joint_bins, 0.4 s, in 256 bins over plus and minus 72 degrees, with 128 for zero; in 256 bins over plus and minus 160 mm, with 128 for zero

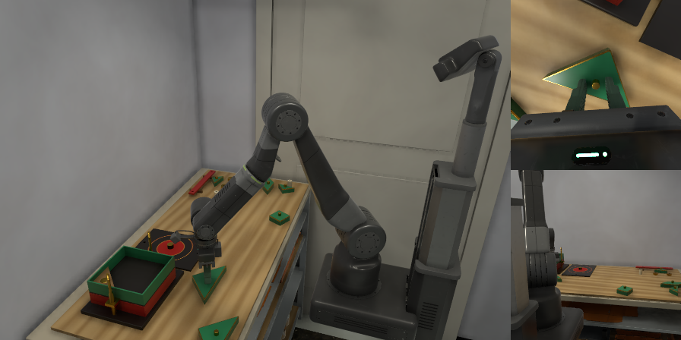R joints -28 40 97 0 43 1, 485 151 48, 0 0 -100, 45 -89 0, 30. Torso joints 447. Base. Camera 19 1073 896, 29 -85 -43, -95 -32 0

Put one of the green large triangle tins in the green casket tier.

128 128 128 128 128 128 0 128 128 128 128
